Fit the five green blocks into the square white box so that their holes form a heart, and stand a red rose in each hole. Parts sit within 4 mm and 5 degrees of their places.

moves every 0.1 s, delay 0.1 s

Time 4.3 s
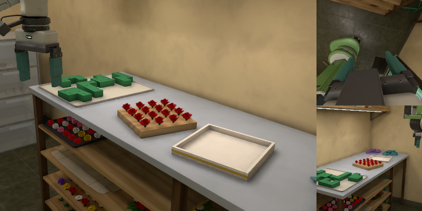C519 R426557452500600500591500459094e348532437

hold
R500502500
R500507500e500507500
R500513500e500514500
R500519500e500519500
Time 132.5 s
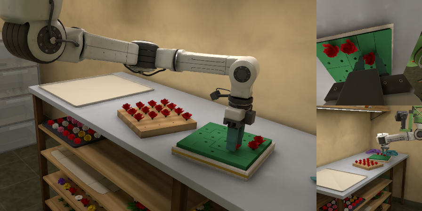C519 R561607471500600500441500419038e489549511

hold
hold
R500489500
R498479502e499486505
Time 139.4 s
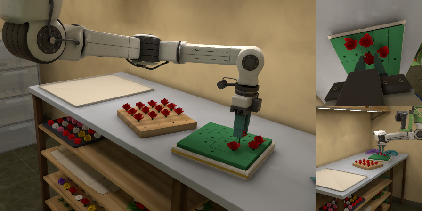C519 R567603480500600500441500419028e491544511

R500511500
R500508500500500500510
R500504500
hold
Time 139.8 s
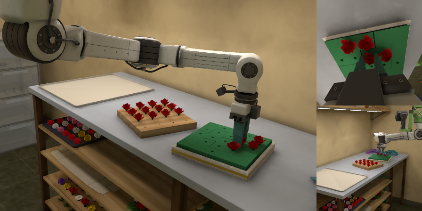C519 R568607480500600500441500419028e491546510

hold
hold
hold
hold
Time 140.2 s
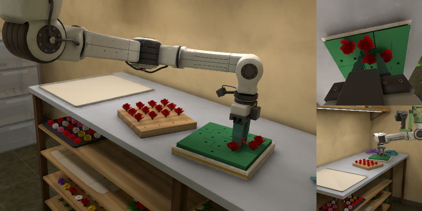C519 R568607480500600500441500419038e491546510

hold
R500488500
R497479502
R484481511500503500500
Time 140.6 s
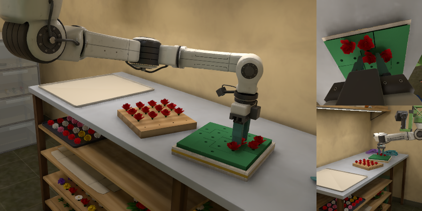C519 R567604480500600500441500419038e490544511

R469490520500506500500e472497526
R460495525500507500500e463498531
R456498527500507500500e457500531
R455500528500507500500e457502527
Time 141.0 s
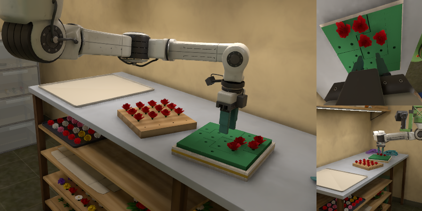C519 R554600488500600500435500424038e475543523

R455500528500507501500e456501524
R455500528500508501500
R455500529500508501500
R456500528500508500500
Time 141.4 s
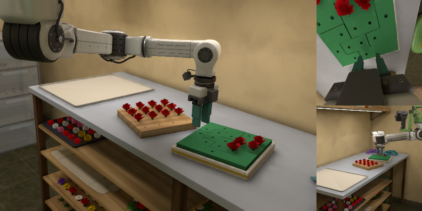C519 R534600500500600500427501432038e454544532

R456500528500507500500e450500513
R455500528500507501500e449496511
R455500528500507501500e451496507
R456499528500508501500e450498504
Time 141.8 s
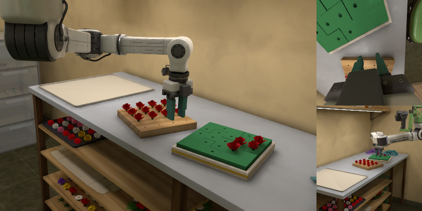C519 R514600512500600500420501441038e432543536

R456499528500508500500e449496501
R456500528500507500500
R458500527500507501500
R468502520500505501500
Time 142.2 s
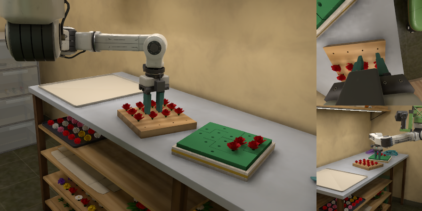C519 R494600524501600500413501450038e410542535

R480504513500503500500
R489504507500502500500
R494502504
R498501501
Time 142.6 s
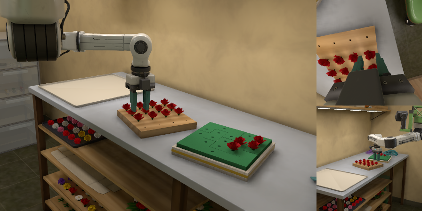C519 R487602528500600500411500454038e404543533

hold
hold
hold
hold
R500509500
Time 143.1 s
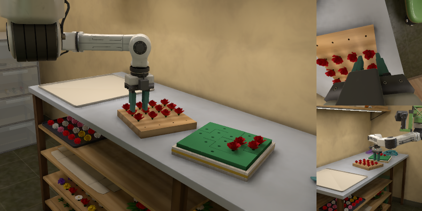C519 R486602529500600500411500454038e404543533

R499517500500500500497
R499518500
R500514500
R500508500
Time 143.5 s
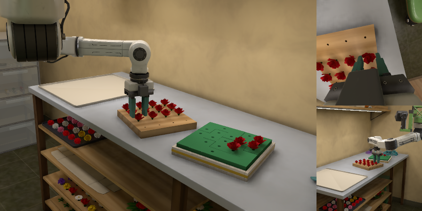C519 R486609529500600500411500454035e403547532

R500502500500500500497
hold
R500500500500500500497
hold
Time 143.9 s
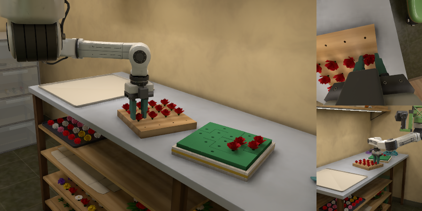C519 R486610529500600500411500454029e403547532

R500500500500500500497
hold
hold
R500494500500500500496e500492502
R500487500500500500509e500491502
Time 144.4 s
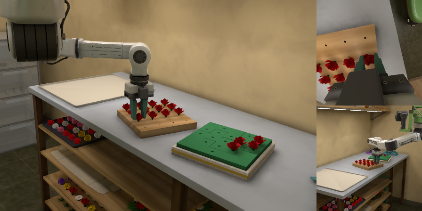C519 R486609529500600500411500454028e403546532

R500480500e500489502
R502475498e502487503
R511469494500499500500e512482506
R523467489500497500500e526489507
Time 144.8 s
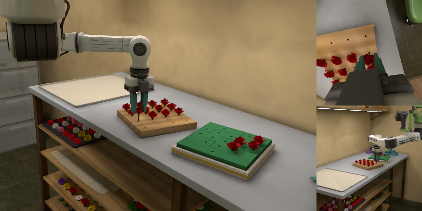C519 R487600528500600500411500454029e405540534

R537476482500494500500e541497507
R547489478500493500500
R551497476500492500500
R551499475500492500500
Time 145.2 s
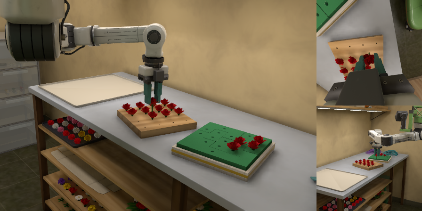C519 R504592521500600500416500446029e426540537

R551500475500492500500
R551500475500492500500e554497492
R551500475500492499500e554496488
R552500475500492499500e554497484
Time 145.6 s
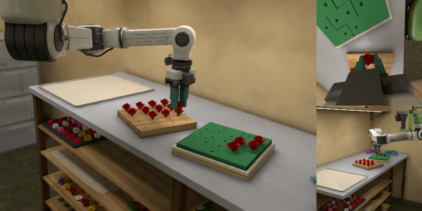C519 R526592511499600500423499436029e451539534

R552500475500492499500e552498481
R551499475500492499500e552497477
R551499475500492500500e549496474
R551500475501493500500
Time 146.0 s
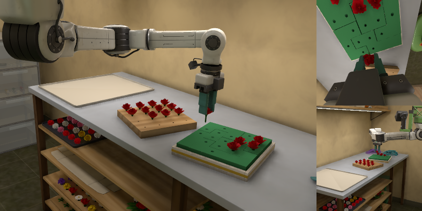C519 R549592501499600499431499427029e474538525

R551501476501493499500
R548502477500492499500
R535509484500494499500
R520514491
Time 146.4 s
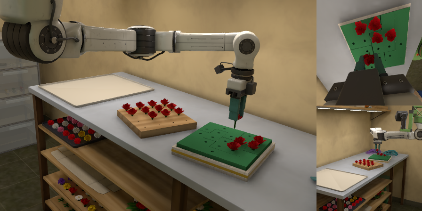C519 R570593491499600500440499420029e492538511

R509512497500499499500
R504506498
R502502500
hold
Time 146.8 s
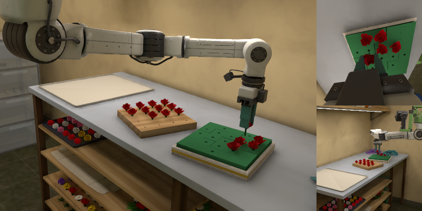C519 R574597489500600500441500419029e494539508

hold
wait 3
R499504499
R499509499
R499512500
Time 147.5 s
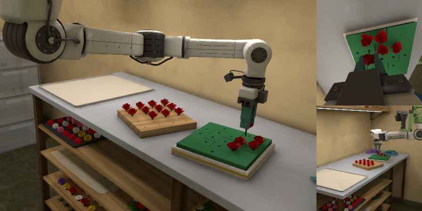C519 R574598489500600500441500419029e494541508

R499512500e499504500
R499513500e501504499
R500513500e499506499
R500511500e500505499
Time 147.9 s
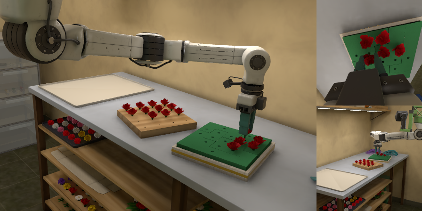C519 R574604489500600500441500419029e494543508

R500508500500500500510
R500504499500500500509
R500502499
hold
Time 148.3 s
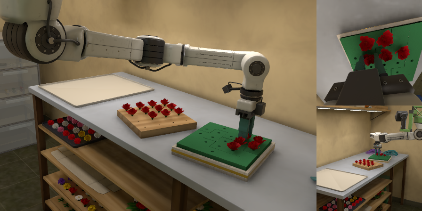C519 R574607489500600500441500419029e494544508

hold
hold
hold
hold
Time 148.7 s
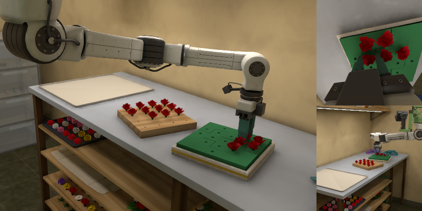C519 R574607489500600500441500419038e494544508

R500488500
R497479502
R483481511500503500500
R467489522500506500500
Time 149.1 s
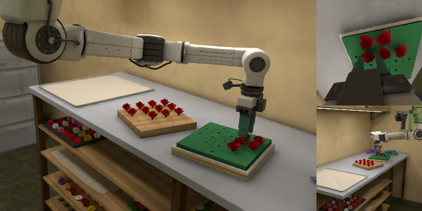C519 R573602490500600500440500420038e491542511

R457495528500507500500e460500535
R454499530500508500500e456499534
R453500531500509500500
R453500531500509501500
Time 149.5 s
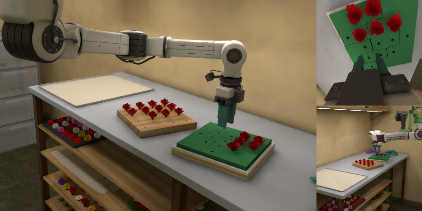C519 R554600501501600500432501427038e472542525

R453500530500508501500
R454500530500508501500e452500520
R454500530500508500500e452498517
R453499530500509500500e450499514
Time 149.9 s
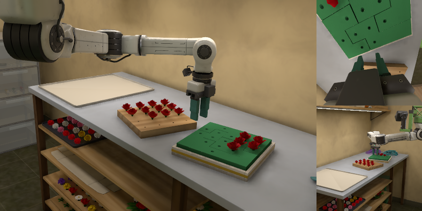C519 R534600514500600500423501436038e450542533

R453499531500509501500e450499511
R454500531500508501500e450498508
R454500530500508501500e450497505
R455500528500508500500
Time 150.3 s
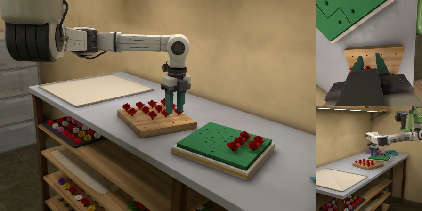C519 R513600527500600500416501446038e428542536

R466502522500506500500
R478505514499504501500
R488504508500502501500
R494502504500501500500
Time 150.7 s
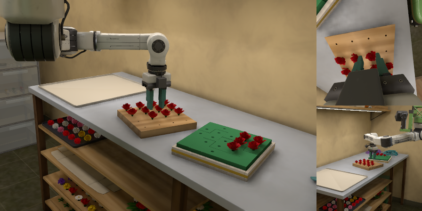C519 R500602535500600500411500454038e417543536

R498500502
hold
R500500500
hold
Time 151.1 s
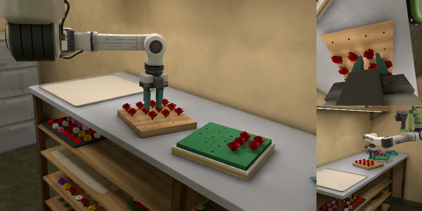C519 R499602536500600500411500454038e416543535

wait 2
R500509499
R500517500500500500497
R500518500
R500514500
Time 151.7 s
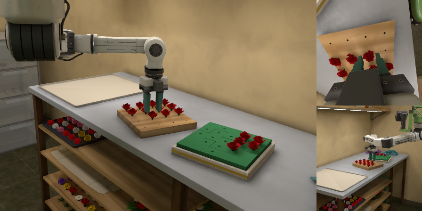C519 R499606535500600500411500454038e416545535

R500508499
R500502500500500500497
R500500500
R500500500500500500497
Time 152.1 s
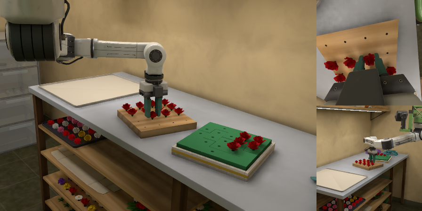C519 R499610535500600500411500454032e416548535

hold
R500499500500500500497
hold
hold
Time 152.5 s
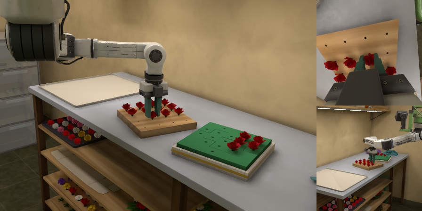C519 R499610535500600500411500454028e416548535

R500500499500500500496
R500500499500500500509
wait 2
R500494500
R500487500e500490502
R499480500e500485503
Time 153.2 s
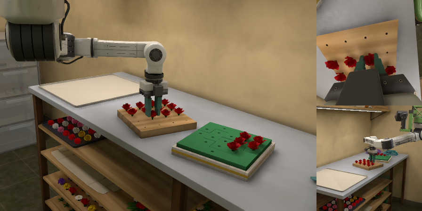C519 R499607535500600500411500454028e416546535

R501475499
R510469495500498500500
R521467490500496500500
R533477484500495501500
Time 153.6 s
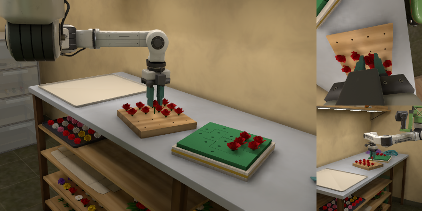C519 R503595533500600500412500452028e421539537

R543488479500493501500
R548496476500492500500e550495497
R548499476501492499500
R548500477501492499500
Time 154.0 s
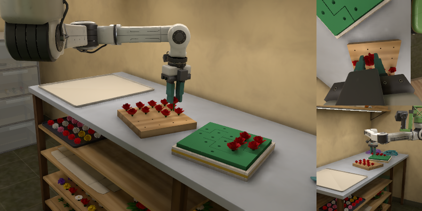C519 R523592524500600500418500442028e442537536

R548500477500492500500
R548499477500492500500e550498484
R548500476500492499500e547497482
R548500476500492499500e546495479
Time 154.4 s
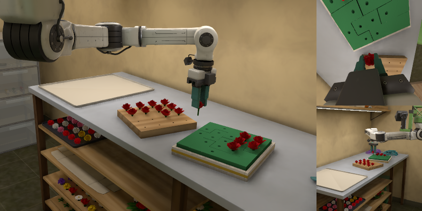C519 R544592515499600500426499433028e464537530

R548499477500492499500
R548499477501492500500
R548500476501492500500
R548501476500493499500
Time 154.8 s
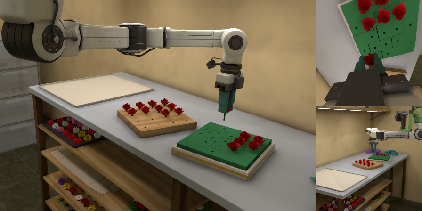C519 R566592505499600500435499424028e485535518

R545504478500493499500
R531510485501495499500
R517513492501497499500
R508510498
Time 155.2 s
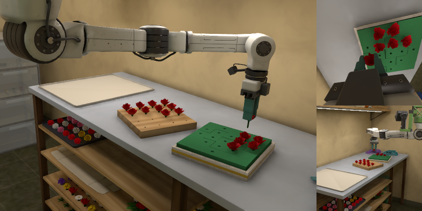C519 R579595499500600500440500420028e497535506

R504506498
hold
hold
hold
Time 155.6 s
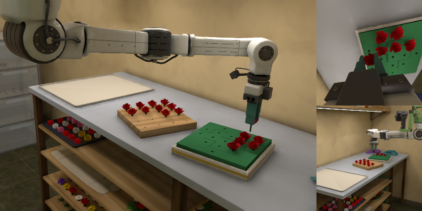C519 R581597498500600500441500419028e499537504

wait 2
R500504500
R500509500
R500512500
R499512500
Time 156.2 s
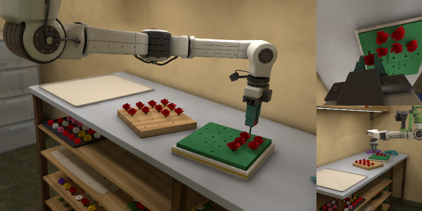C519 R581600498500600500441500419028e499539504

R499513500e499503500
R500514500
R500511500
R500509500500500500510
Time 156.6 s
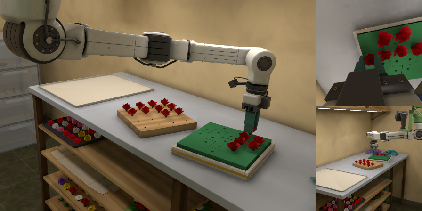C519 R581606498500600500441500419028e499541503

hold
hold
hold
hold
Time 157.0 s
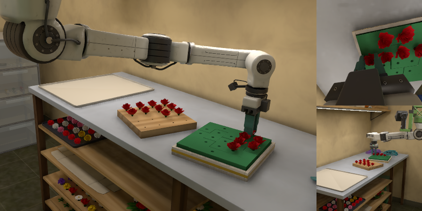C519 R581607498500600500441500419036e499541503

hold
hold
hold
R500489500
